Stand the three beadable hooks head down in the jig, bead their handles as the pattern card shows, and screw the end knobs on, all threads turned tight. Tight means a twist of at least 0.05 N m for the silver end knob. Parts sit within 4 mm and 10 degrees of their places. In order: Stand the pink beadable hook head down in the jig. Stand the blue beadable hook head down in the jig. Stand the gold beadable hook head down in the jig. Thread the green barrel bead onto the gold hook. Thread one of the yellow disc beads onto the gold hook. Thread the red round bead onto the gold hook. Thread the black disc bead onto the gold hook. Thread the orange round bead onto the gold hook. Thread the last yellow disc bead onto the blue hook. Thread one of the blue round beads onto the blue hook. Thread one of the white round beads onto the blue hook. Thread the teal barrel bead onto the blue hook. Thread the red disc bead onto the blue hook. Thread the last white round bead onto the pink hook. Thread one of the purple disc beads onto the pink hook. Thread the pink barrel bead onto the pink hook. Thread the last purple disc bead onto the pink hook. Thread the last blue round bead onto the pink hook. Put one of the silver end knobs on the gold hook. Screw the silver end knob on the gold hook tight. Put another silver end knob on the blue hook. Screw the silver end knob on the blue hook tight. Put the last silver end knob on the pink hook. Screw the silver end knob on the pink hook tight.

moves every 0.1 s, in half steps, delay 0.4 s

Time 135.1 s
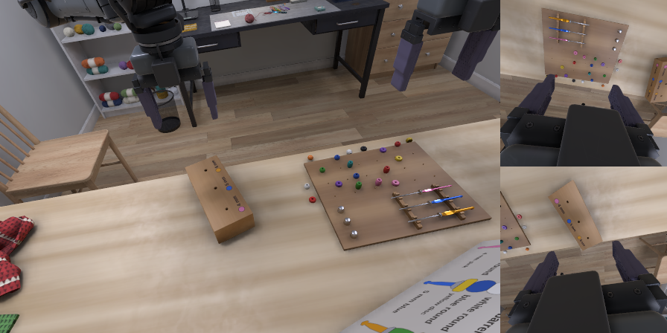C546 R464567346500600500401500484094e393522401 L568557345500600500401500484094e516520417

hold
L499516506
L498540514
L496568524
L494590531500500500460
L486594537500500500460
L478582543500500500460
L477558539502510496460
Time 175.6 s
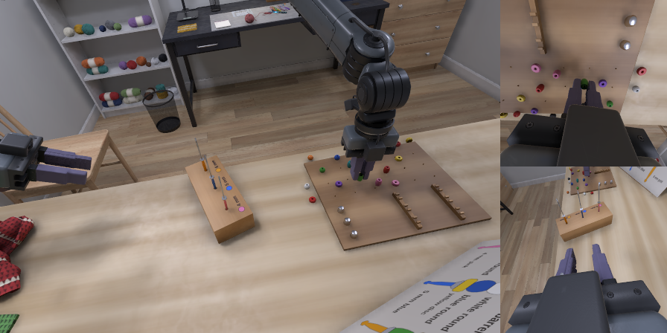C546 R414582332583552520524500403030e322479342 L552615351500600500400500499012e514525424

L403462513
L403464513501496502500
L405464512501496502500
L405464509
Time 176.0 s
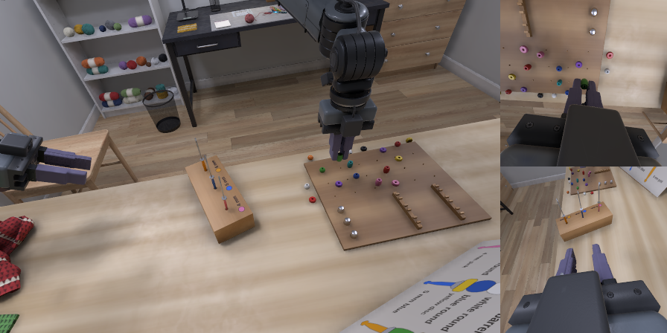C546 R413582332583552520524500403030e322479342 L537601353500600500400500496012e504522433

L405464512500498500500
L405464512498496501500
L403466510500496503500
L401470510501496502500
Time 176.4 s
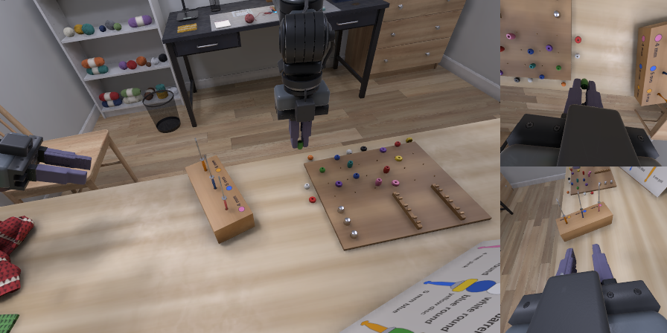C546 R413582332583552520524500403030e322479342 L515593356500600500400500493012e508519443

L399478511501496502500
L400486513
L399496514500498503500
L403504510500496500500
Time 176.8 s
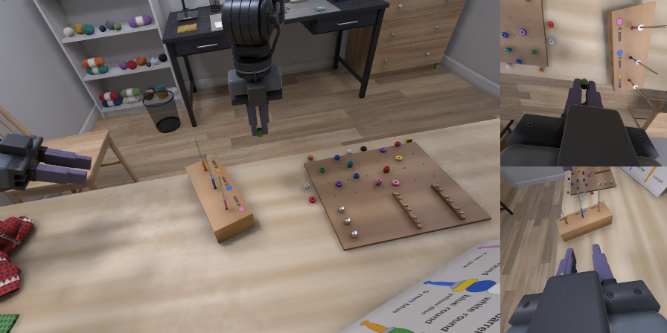C546 R414582332583552520524500403030e322479342 L494585358500600500400500490012e522517444

L422506508
L444504504
L471504502
hold
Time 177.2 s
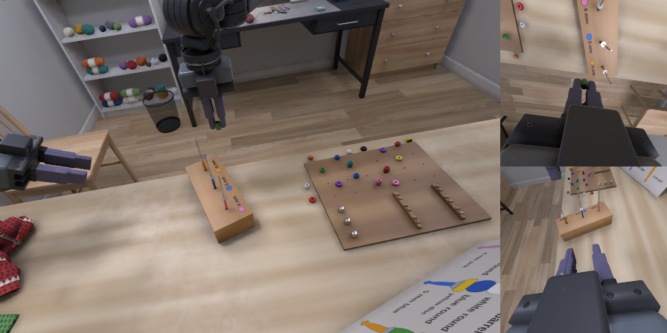C546 R413582332583552520524500403030e322479342 L472582362500600500401500488012e529521431

hold
hold
L500514497
L502528496
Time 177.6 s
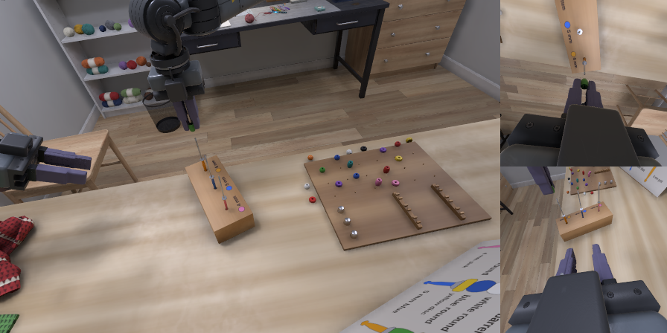C546 R413582332583552520524500403030e322479342 L460583363501600500401501487012e527523423

L502532499
L500536500
L500550500
L500564500
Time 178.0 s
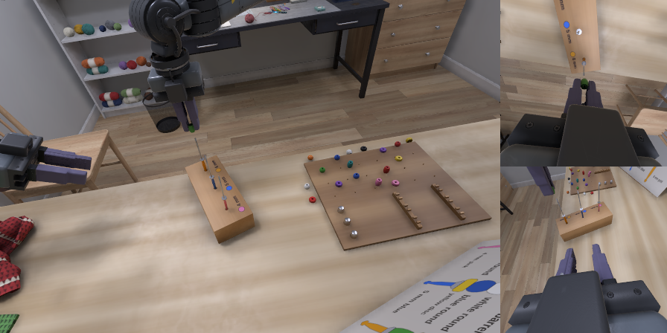C546 R413582332583552520524500403030e322479342 L460584363500600500401500487012e527523423

L500562503
L500550503498498501517
L500528500
hold
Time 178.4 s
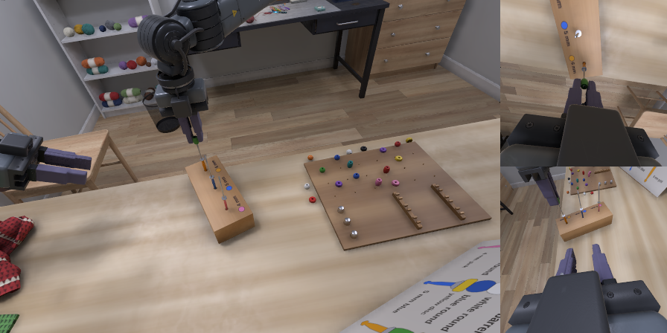C546 R413582332583552520524500403030e322479342 L460593363501600500401501487012e526523422

hold
hold
hold
hold
